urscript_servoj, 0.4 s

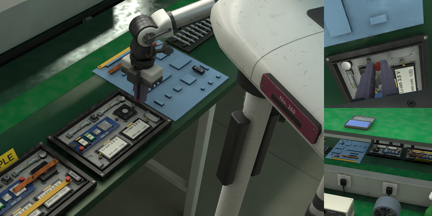R joints 41 101 -99 128 -87 77 -28, 592 142 62, 1 -1 -100, -91 -41 0, 11. Torso joints 578. Base. Camera -419 656 1040, 64 -38 -67, -44 -89 7
servoj([0.7089, 1.7598, -1.7224, 2.2326, -1.5183, 1.3416, -0.4935])
rq_move(230)
set_torso([0.578])
set_base([0.000, 0.000, 0.0000])

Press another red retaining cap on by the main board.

servoj([0.4510, 1.7229, -1.7375, 2.1143, -1.5330, 1.3485, -0.3503])
rq_move(255)
